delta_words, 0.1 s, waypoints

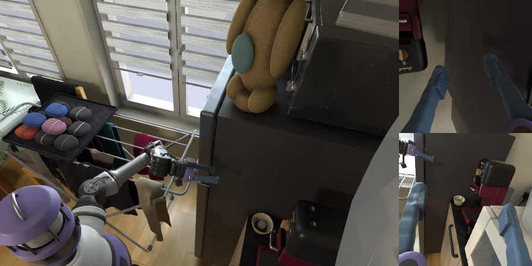R -29 666 -13, 54 8 84, 84 2 -54, 100. L 76 778 530, 94 33 5, -16 31 94, 51. Camera 2152, 2 72 69, 100 -3 0

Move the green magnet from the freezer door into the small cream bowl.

R right 0 L left 49 up 55 away 13 tipnear 3 cw 2 tipright 9 open 3
